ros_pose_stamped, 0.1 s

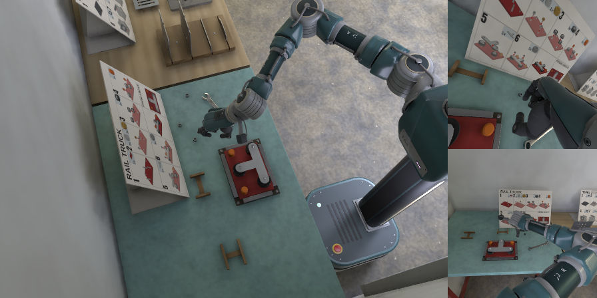R 589 -279 78, 0 0 -100, 93 -37 0, 15, tips 17 25 106, 17 67 108, 6 44 74, -10 40 66, -21 39 60. Base. Camera 730 291 1245, -12 -40 -91, -96 29 0
pose: {position: {x: 0.5888, y: -0.2793, z: 0.0777}, orientation: {x: 0.827, y: 0.563, z: 0.002, w: 0.000}}
gripper: {position: 0.0154}
thumb: {thumb_x: 0.0170, thumb_y: 0.0246, thumb_z: 0.1063}
index: {index_x: 0.0174, index_y: 0.0665, index_z: 0.1075}
middle: {middle_x: 0.0061, middle_y: 0.0435, middle_z: 0.0741}
ring: {ring_x: -0.0098, ring_y: 0.0402, ring_z: 0.0662}
little: {little_x: -0.0213, little_y: 0.0392, little_z: 0.0598}
base: {forward: 0.0000, left: 0.0000, turn_left: 0.000}

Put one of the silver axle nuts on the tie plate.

pose: {position: {x: 0.6110, y: -0.2958, z: 0.0674}, orientation: {x: 0.847, y: 0.531, z: 0.001, w: 0.000}}
gripper: {position: 0.0096}
thumb: {thumb_x: 0.0174, thumb_y: 0.0280, thumb_z: 0.1053}
index: {index_x: 0.0180, index_y: 0.0630, index_z: 0.1065}
middle: {middle_x: 0.0061, middle_y: 0.0436, middle_z: 0.0734}
ring: {ring_x: -0.0098, ring_y: 0.0402, ring_z: 0.0646}
little: {little_x: -0.0211, little_y: 0.0393, little_z: 0.0595}
